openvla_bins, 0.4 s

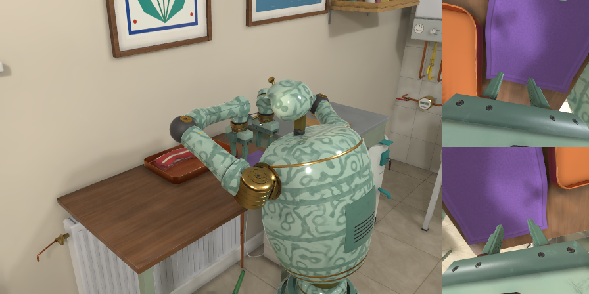R 182 -3 1703, 0 90 43, -67 -32 67, 51. L 73 37 1619, 1 90 44, 67 32 -68, 51. Base. Camera 789, -2 -91 -42

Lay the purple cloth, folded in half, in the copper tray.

157 162 123 127 129 127 118 155 161 124 126 129 128 118 128 128 128
